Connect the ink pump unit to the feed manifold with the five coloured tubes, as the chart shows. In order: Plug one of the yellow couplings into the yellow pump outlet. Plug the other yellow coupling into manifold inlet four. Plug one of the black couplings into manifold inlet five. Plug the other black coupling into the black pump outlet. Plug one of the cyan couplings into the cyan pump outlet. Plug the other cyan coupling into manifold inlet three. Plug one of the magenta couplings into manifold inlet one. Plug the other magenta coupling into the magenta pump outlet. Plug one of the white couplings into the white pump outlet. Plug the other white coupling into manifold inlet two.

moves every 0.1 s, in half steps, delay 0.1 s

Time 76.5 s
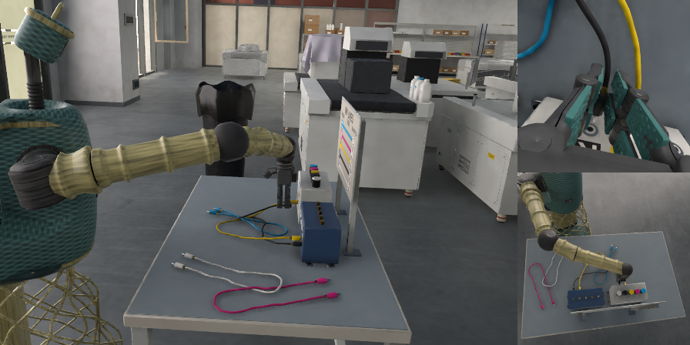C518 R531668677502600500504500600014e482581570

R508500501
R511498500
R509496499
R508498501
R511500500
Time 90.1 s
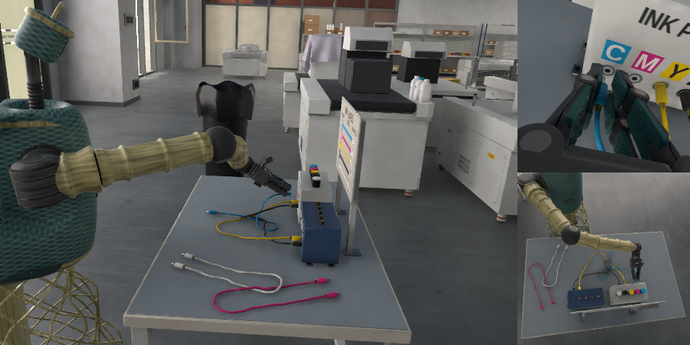C518 R533665709586551496495500400014e472591600

R503498499499504502500
R505500498501506503500
R506502496501508503500
R506502496499508502500
R505500498499508502500
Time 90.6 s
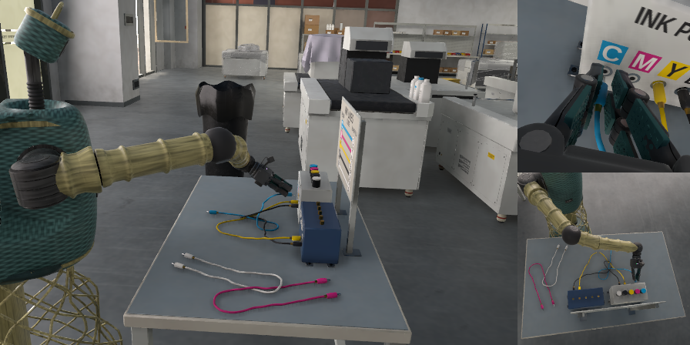C518 R535665708585552492490500401014e471592601

R505500498501508503500
R508500496500508504500
R508500496501508503500
R507498498500504500500
R506498500
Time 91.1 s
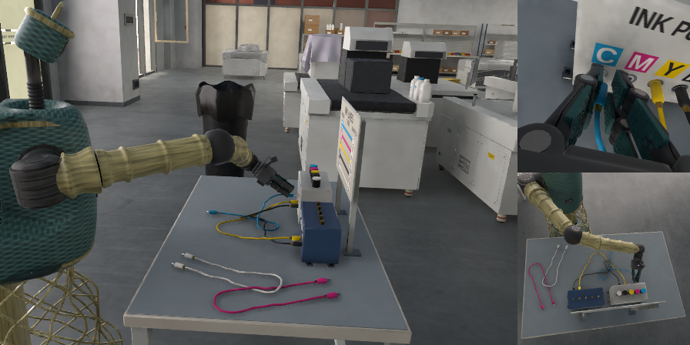C518 R537665707583554486483500401014e470594603

R506498500500500500500
R506500500
R509500499
R511500500501500498509
hold
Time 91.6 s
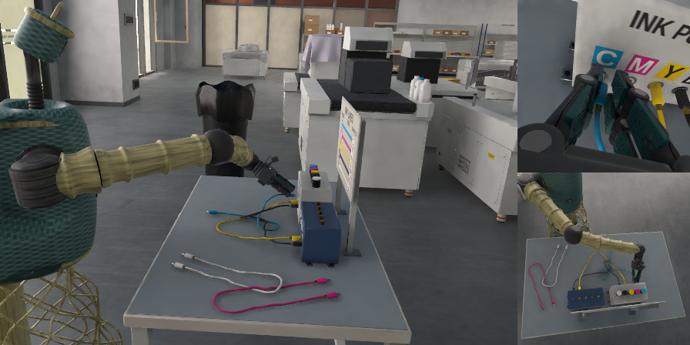C518 R537665707582555485483499401014e470594603

R509500499501498498500
R507500498500494494500
R505500498500492489500
R504500500498492489500
R502500501498490489500
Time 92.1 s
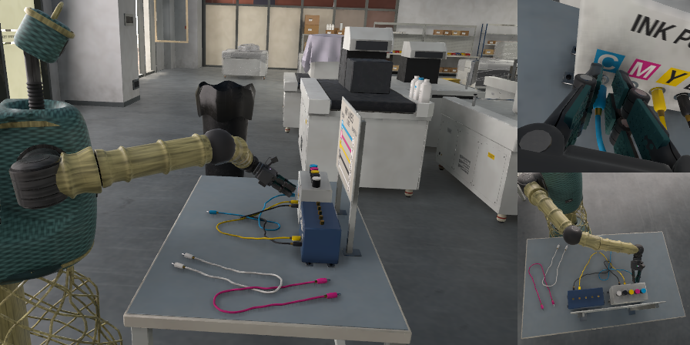C518 R538665708586551490488500401015e471594602

R500500500498490489500
R500500500499492491500
R500500500500496496500
hold
hold
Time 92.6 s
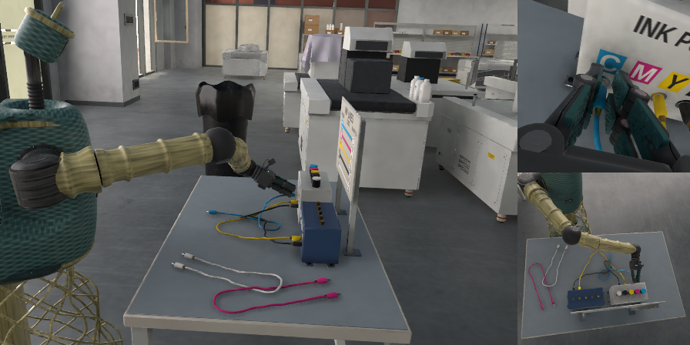C518 R538665708589544494494500400015e471592601

R500498500500500500490
hold
hold
hold
R502500501501500498500
R506500502
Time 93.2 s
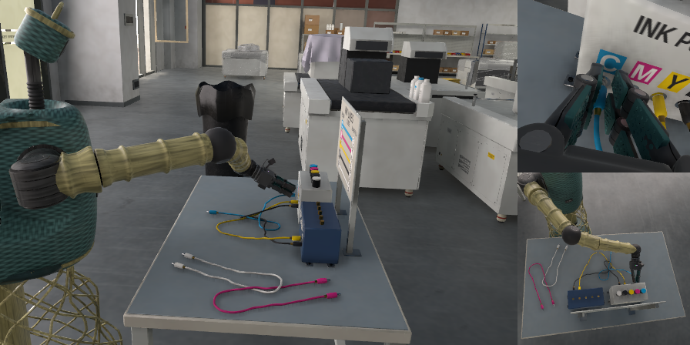C518 R538665708589545494494499400014e471592601

R510498502
R513498500
R513498499
R513500499
R517500500
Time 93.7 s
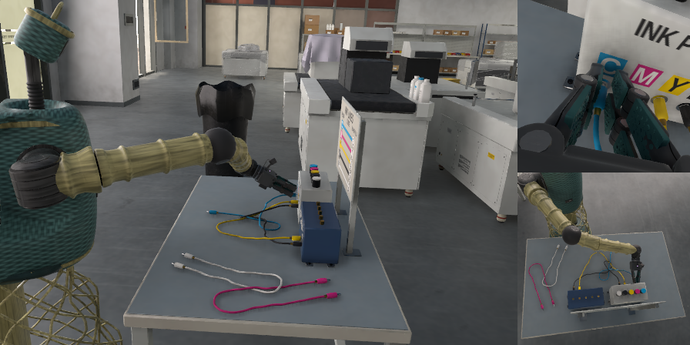C518 R539665708589545494494499400014e471593601

R520500499
R522500500
R524500498
R527500497
R527500497
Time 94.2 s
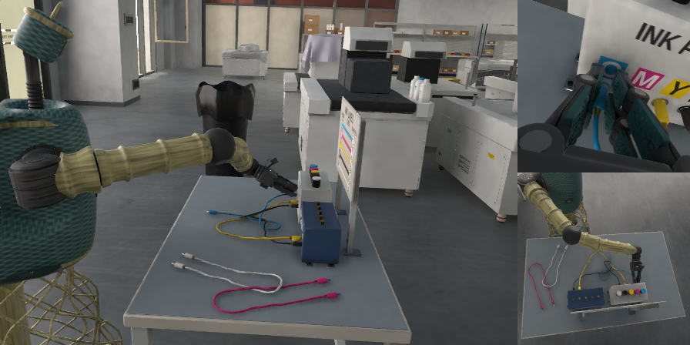C518 R540665708589545494494499400014e471593601

R531500497
R502502501500500500500
R503502499501500498500
hold
hold
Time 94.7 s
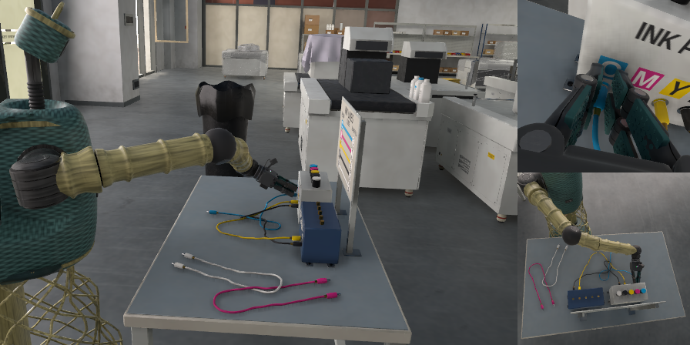C518 R540665708589544495494500400014e471593601

hold
R503502499
R503500497
R499500497
R496500499
R494500498
hold
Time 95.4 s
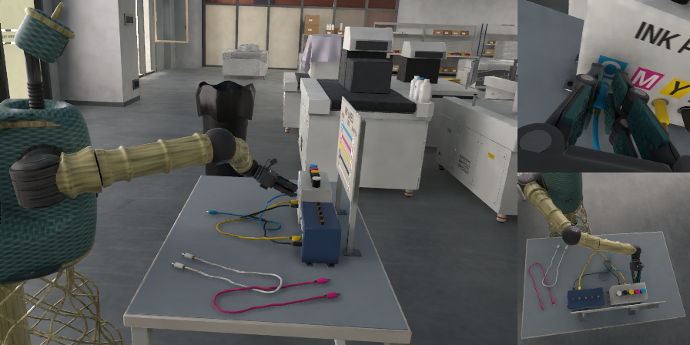C518 R540665708590544495494500400014e471593601

hold
R498498499500500500500
hold
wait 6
R500498500500500500510
R500498500500500500509
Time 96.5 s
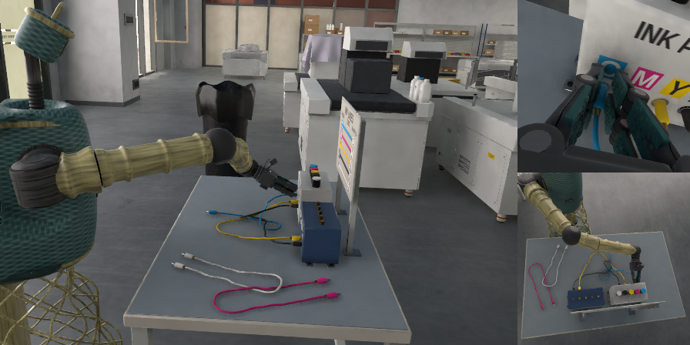C518 R540665708590544495495500400014e472593600

hold
hold
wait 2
R498502499
R494502500500500504500
R491502501501502509500
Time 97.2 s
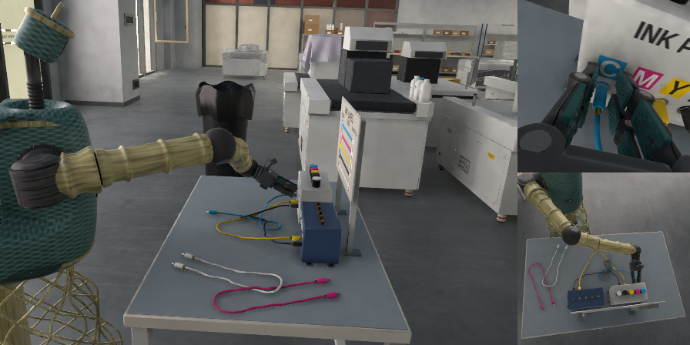C518 R540665708589544495495500400023e472593600

R493500502500502511500
R493502502500500511500
R498500499500500506500
hold
hold
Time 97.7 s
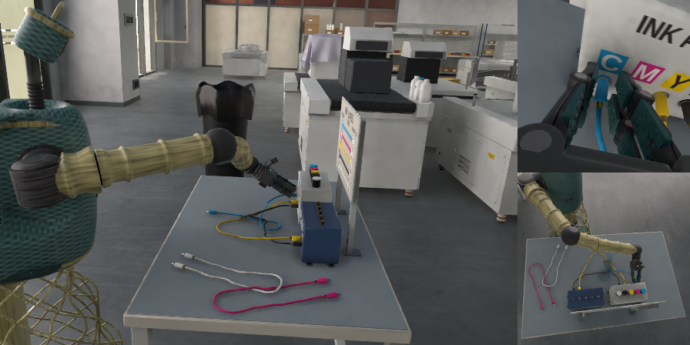C518 R539665708586551495494500400023e472593599

R497500501500500500477
hold
hold
hold
R502500501
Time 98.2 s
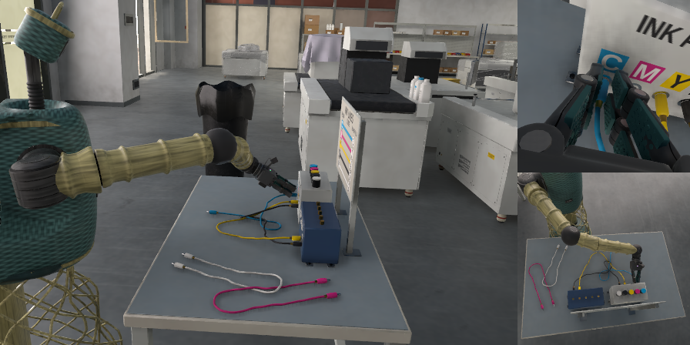C518 R539665708586551495494500400014e472593599

R504500500
R509500499
R511500500
R515500499
R517500500
R518500498
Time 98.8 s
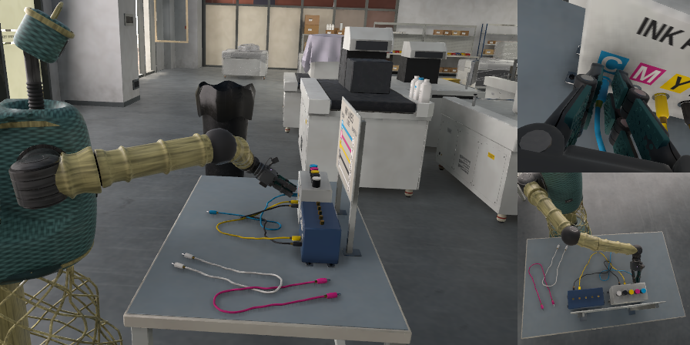C518 R539665708585552494494499400014e472593600

R520500499
R524500498
R527500497
R531500497
R533500497
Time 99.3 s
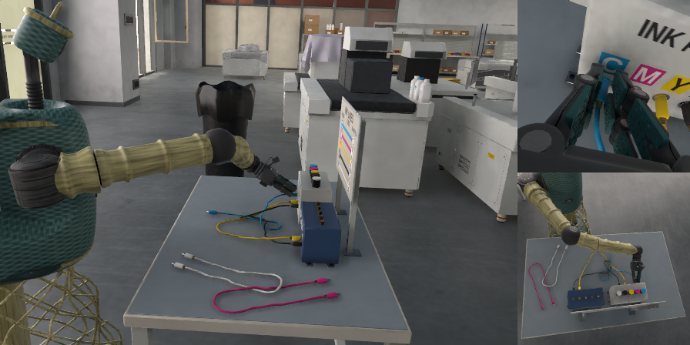C518 R539665708584553494494499400014e472593599

R502502501501500498500
R500502500501500496500
hold
hold
hold
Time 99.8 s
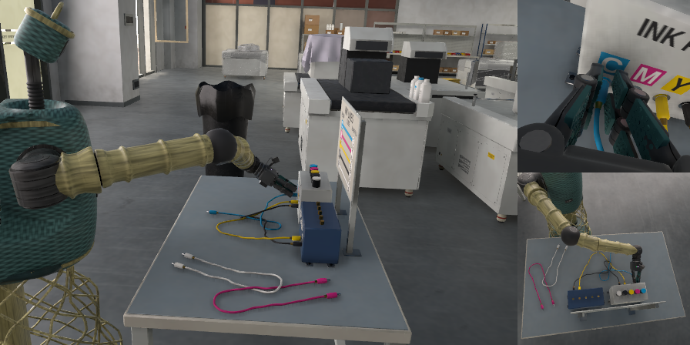C518 R540665708585553495494500400014e472593599

R502500501
R500500500499500497500
R496500499500500496500
R494500500
R494498498500502500500
hold
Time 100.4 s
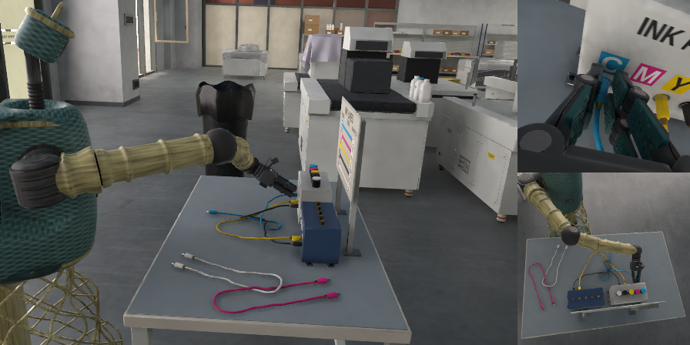C518 R539666708586551495494500400014e472593599

hold
R498498499500500500500
hold
hold
hold
R498498499500500500518
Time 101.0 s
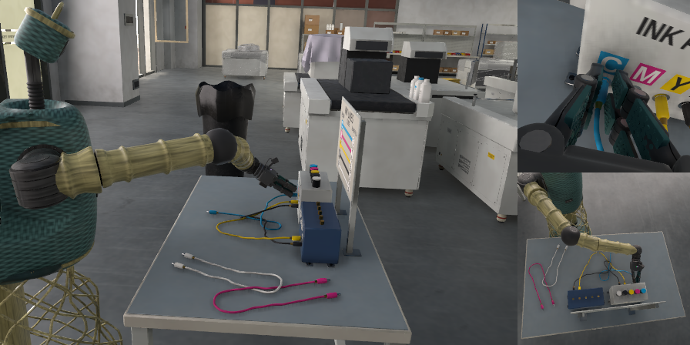C518 R539666708586551495494500400014e472593599

hold
hold
hold
hold
R493494502500498500500
R480486501500496500500
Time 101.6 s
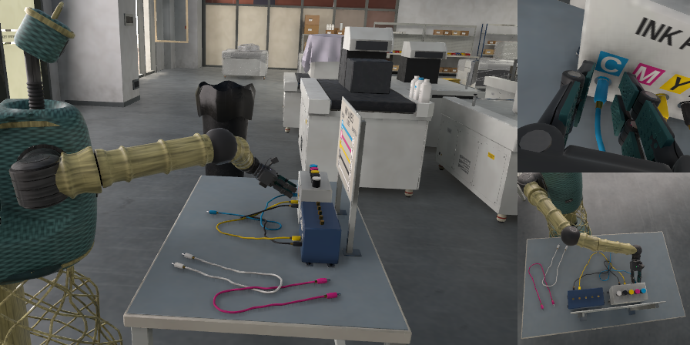C518 R539665708586551495494500400032e472593599

R471480498501482503500
R463478495505464504500
R459478489511452506500
R454482485514446507500
R452484484517442506500
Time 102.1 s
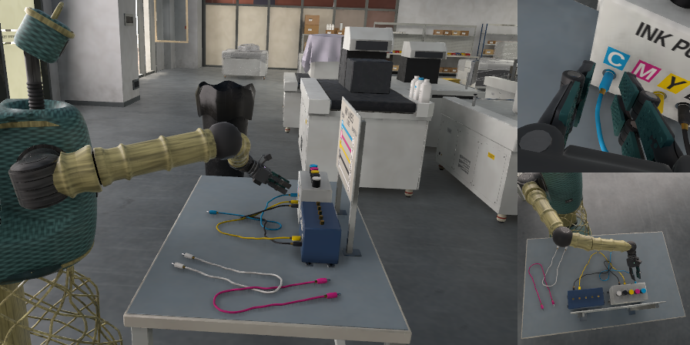C518 R531661707583553517518504402032e477584585

R451486484521440508500
R449488481521440508500
R448492478521440506500
R446494478523438502500
R445494475523436500500
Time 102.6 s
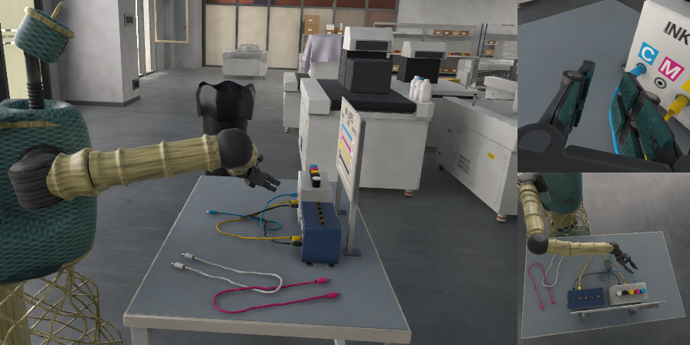C518 R518657703558548565565521427032e486584553

R444496473524436498500
R444498473523436496500
R444500473521434491500
R445500471518434487500
R444504466515434484500
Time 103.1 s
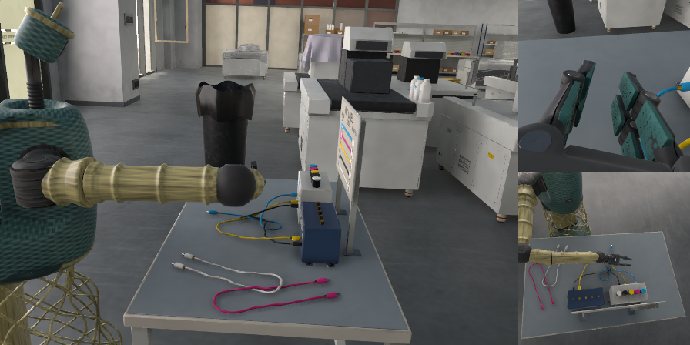C518 R503655696512531594594527479032e488602527

R444504466511432481500
R448506468508434478500
R447510470505434476500e501502520
R445512469500434477500e504488536
R448512468496434475500e504472546
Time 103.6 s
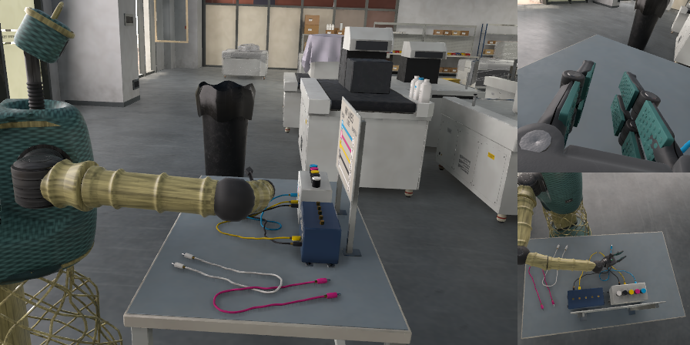C518 R488656688461526588592508539032e487607523

R448514468494434476500e504466559
R447518470491436478500e501462565
R449524470489438479500e500462575
R451526471486440480500e497466576
R457532478487450484500e496478569
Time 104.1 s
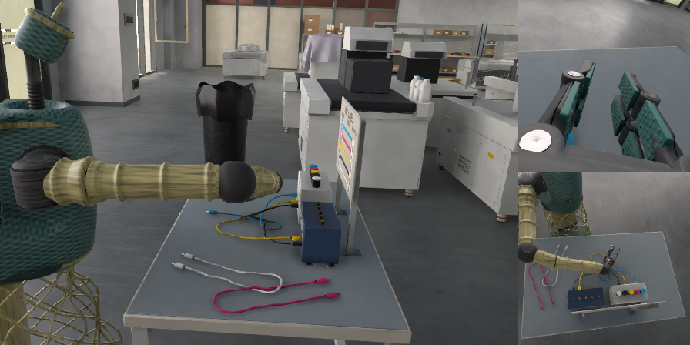C518 R474661679426542552555495583032e488599538

R465536485488464491500e495488558
R476534491491478496500e497504542
R486526497494490500500
R494516500
hold
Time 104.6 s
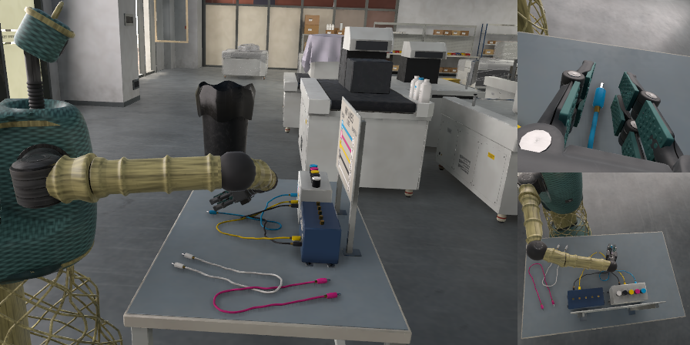C518 R465670675418551525529500596032e487598550

hold
R500500500500500500491
R500502500
R499506502
R499508502501502498500
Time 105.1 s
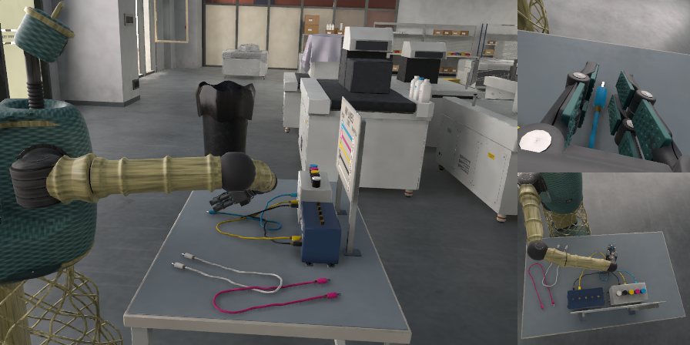C518 R465670676418551525529500596023e487598551

R499510502
R499508502500502500500
R497508503
R497510503
R497510503
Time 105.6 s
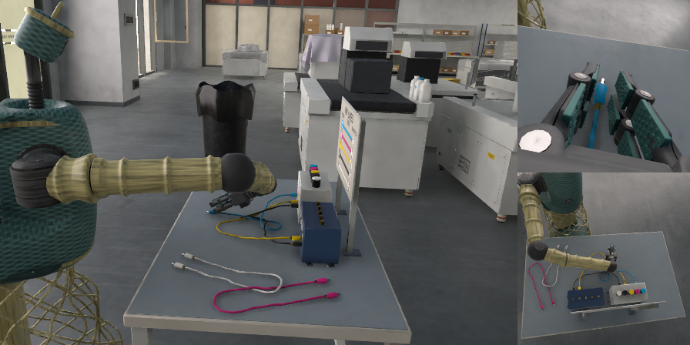C518 R465673676418552526530500595023e487599551

R497508503
R495508502
R495510502
R497510503
R500500500
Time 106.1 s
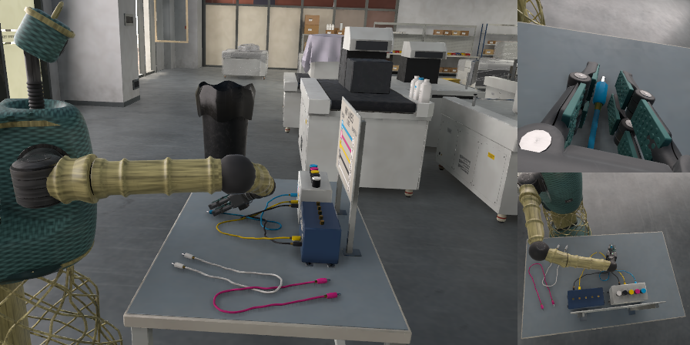C518 R464675677418552526530500595023e487600552

hold
hold
hold
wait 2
R500500500500500500477
hold
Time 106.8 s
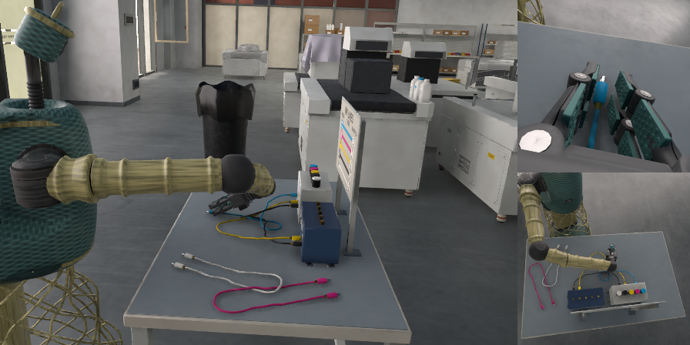C518 R464675677418552526530500595023e487600552

hold
hold
hold
R500500500498500499500
hold
hold
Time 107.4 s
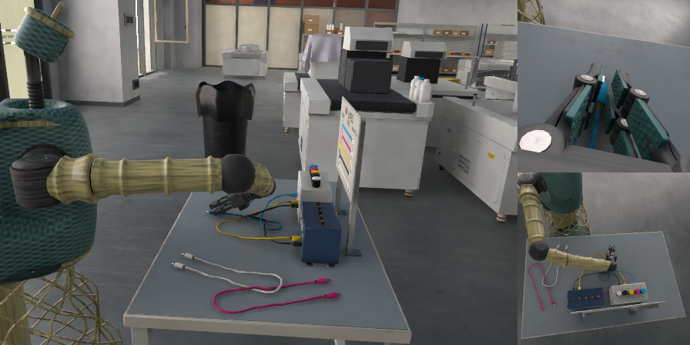C518 R464675677419552526531500595014e487600552

R500486500503500499500
R503468497503500497500
R513444483506500496500
R525428469507504494500e501458445
R536434456505524498500
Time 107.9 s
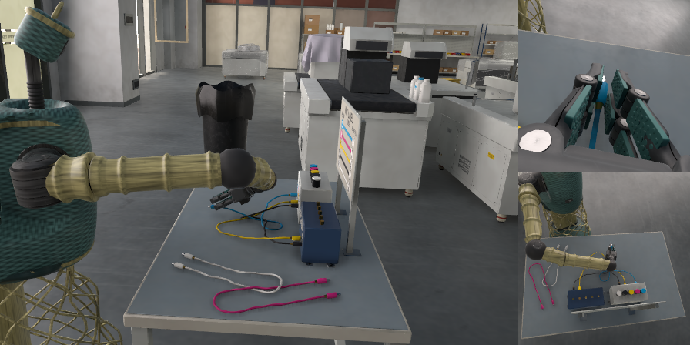C518 R466667674420553528531496595014e487595549

R540450451504544501500
R542464452502556507500
R541472453498562510500e484480370
R540480455498566512500e479484375
R540484457498568512500e474476388
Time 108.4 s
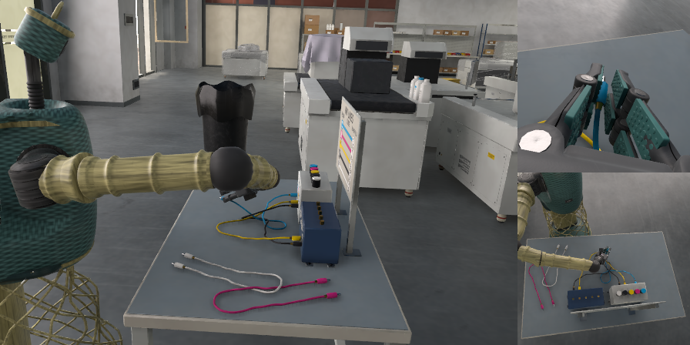C518 R477655662439550561570498571014e485586519

R540488457497568514500e470468399
R540490457495568513500e468460415
R540494457494570515500e467452430
R540494457494570515500e467440447
R541496458493570514500
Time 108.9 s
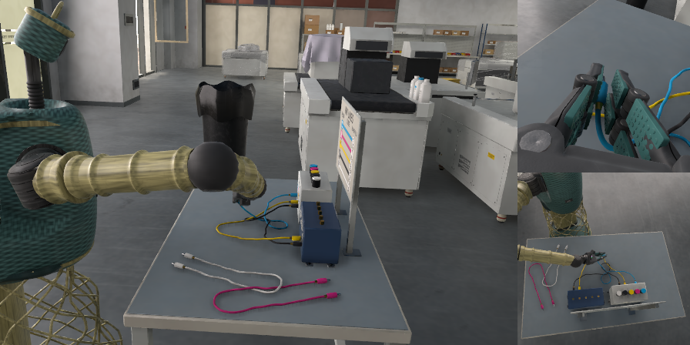C518 R488652650481547586598512515014e477577493

R541496458493570514500
R542500456491572512500
R545502455490572509500
R548504452490572509500e478402554
R550506452490574505500e483410568
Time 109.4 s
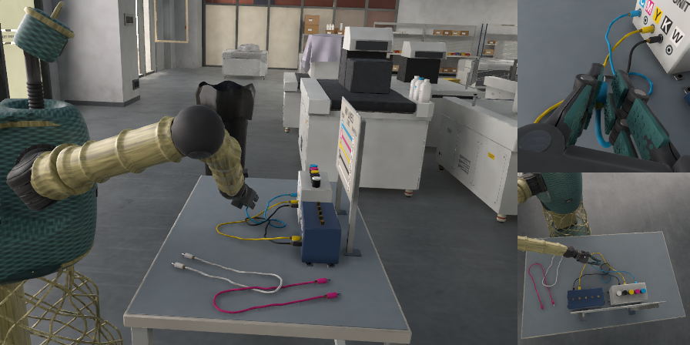C518 R500652637532552579584522451014e470557491

R552508451487574500500e487420585
R553512449484572496500e493432600
R556516448481572493500
R555518450481570489500
R555524455480566484500
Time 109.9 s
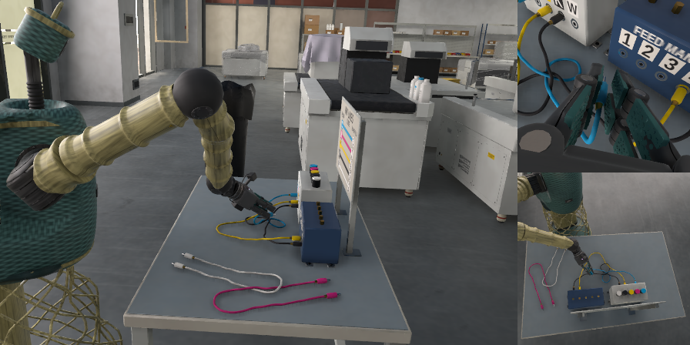C518 R514655623573557537536514408014e467539511

R556530459483560483500
R550534470486546486500e520520595
R542536479490530492500e517524568
R529528490493516497500
R518520496
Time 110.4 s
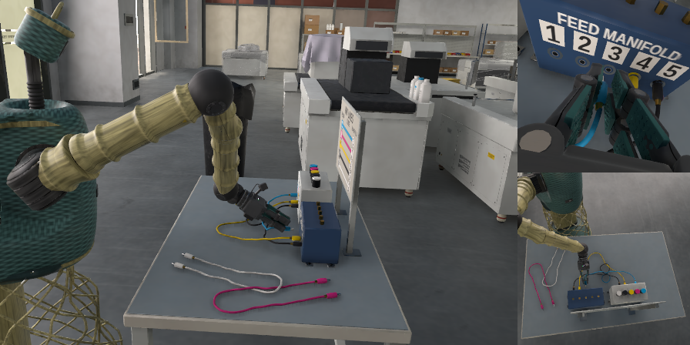C518 R527663613586551497496501400014e472542535

R508510501
R501504503500500500500
R499500502
hold
hold
hold
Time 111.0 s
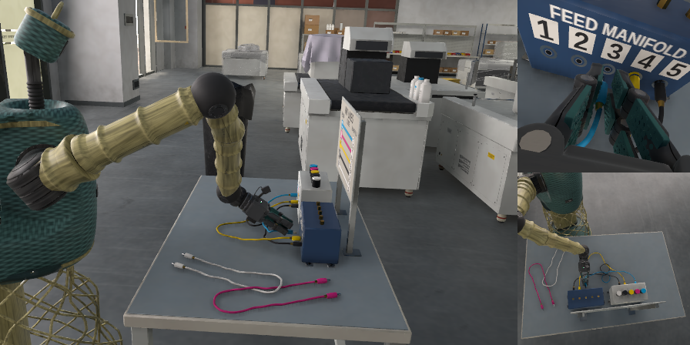C518 R529665613586551495495500400014e473544537

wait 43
R500500500501500498500
R505500498500500496500
R508500496498500493500
R510500495499500491500
R510500495499502491500
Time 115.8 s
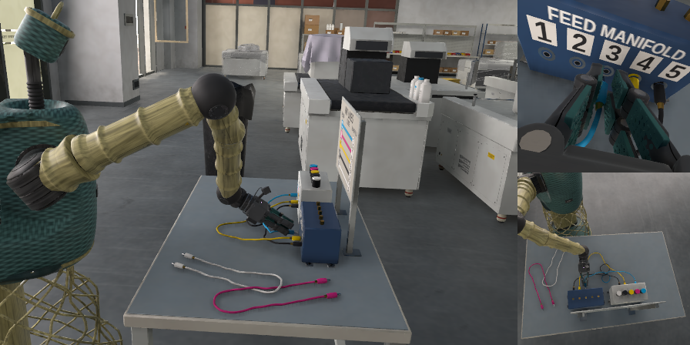C518 R530665613587549495495500400014e473544538

R511500498
R511500500
R509500499
R510500497
R511498498
